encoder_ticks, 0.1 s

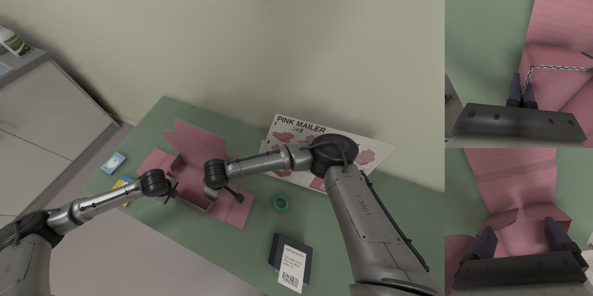R joints 75 14 -104 110 73 -77 34, 364 25 93, -5 2 -100, -91 42 6, 88. L joints 38 52 -69 124 53 -88 -49, 356 226 46, 0 0 -100, 90 -43 1, 2. Torso joints 363. Base. Head 0 62. Camera 225 0 713, 47 0 -88, 0 -100 0
2906,2210,860,3300,2878,1174,2434,88,2476,2645,1263,3461,2645,1048,1491,2,363,0,0,2048,2049,2752

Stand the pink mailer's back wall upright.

2904,2192,839,3313,2850,1177,2473,88,2476,2644,1264,3461,2647,1046,1497,0,362,0,0,2048,2051,2752
